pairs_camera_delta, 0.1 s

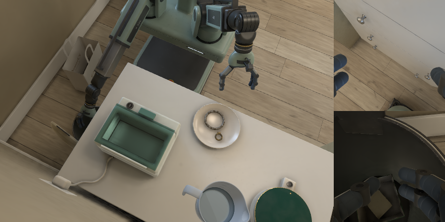R -466 89 1525, -33 79 51, -88 -46 14, 21, tips 0 -20 146, 12 19 146, -12 19 147. L 266 -96 1015, 3 78 63, -99 9 -6, 99, tips 0 59 146, 12 -58 147, -12 -58 146. Camera 1797, 3 -36 -93

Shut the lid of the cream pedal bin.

R: position x=+5 y=-6 z=-16 grip=-1 thumb thumb_x=+0 thumb_y=-1 thumb_z=+0 index index_x=+0 index_y=+0 index_z=+0 middle middle_x=+0 middle_y=+0 middle_z=+0 | L: position x=+0 y=+0 z=+0 grip=+1 thumb thumb_x=+0 thumb_y=+0 thumb_z=+0 index index_x=+0 index_y=+0 index_z=+0 middle middle_x=+0 middle_y=-1 middle_z=+0
